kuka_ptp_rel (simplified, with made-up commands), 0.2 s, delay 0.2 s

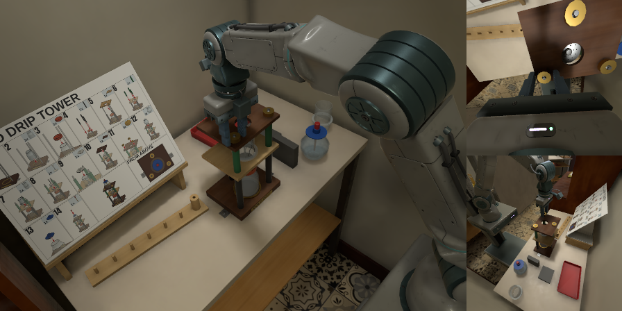R joints -41 28 -47 91 22 71 172, 565 63 283, -1 2 -100, -6 -100 -2, 37. Torso joints 434. Camera 88 473 844, 54 -46 -70, -69 -72 -7

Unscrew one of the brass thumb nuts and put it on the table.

PTP_REL {A1 0.08, A2 0.10, A3 0.10, A4 -0.19, A5 0.07, A6 0.03, A7 0.11}
GRIP(0.0)
